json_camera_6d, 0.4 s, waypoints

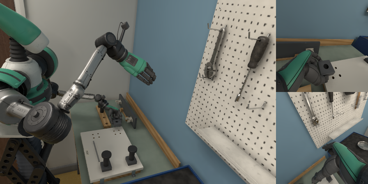R 16 -88 819, 18 32 93, 87 40 -30, 96, tips 15 -12 123, 21 106 124, 4 106 125, -13 107 122, -28 104 102. L -158 216 1369, 20 94 -29, -92 8 -39, 31, tips 15 -15 124, 15 -78 125, 7 -45 63, -10 -42 56, -22 -41 51. Base. Camera 852, 11 -89 -44
{"right": {"position": [0.016, -0.088, 0.819], "rotation": [0.465, -0.861, 0.207, 0.868, 0.396, -0.300], "gripper": 0.096, "thumb": [0.015, -0.012, 0.123], "index": [0.021, 0.106, 0.124], "middle": [0.004, 0.106, 0.125], "ring": [-0.013, 0.107, 0.122], "little": [-0.028, 0.104, 0.102]}, "left": {"position": [-0.158, 0.216, 1.369], "rotation": [0.338, -0.343, -0.876, -0.919, 0.082, -0.387], "gripper": 0.031, "thumb": [0.015, -0.015, 0.124], "index": [0.015, -0.078, 0.125], "middle": [0.007, -0.045, 0.063], "ring": [-0.010, -0.042, 0.056], "little": [-0.022, -0.041, 0.051]}, "base": [0.000, 0.000, 0.000]}

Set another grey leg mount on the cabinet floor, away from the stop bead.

{"right": {"position": [0.017, -0.088, 0.820], "rotation": [0.465, -0.861, 0.206, 0.867, 0.396, -0.302], "gripper": 0.096, "thumb": [0.015, -0.012, 0.123], "index": [0.021, 0.106, 0.124], "middle": [0.004, 0.106, 0.125], "ring": [-0.013, 0.107, 0.122], "little": [-0.028, 0.104, 0.102]}, "left": {"position": [-0.150, 0.234, 1.351], "rotation": [0.340, -0.343, -0.875, -0.917, 0.085, -0.390], "gripper": 0.016, "thumb": [0.016, -0.037, 0.120], "index": [0.017, -0.058, 0.122], "middle": [0.007, -0.045, 0.063], "ring": [-0.010, -0.042, 0.055], "little": [-0.021, -0.040, 0.052]}, "base": [0.000, 0.000, 0.000]}
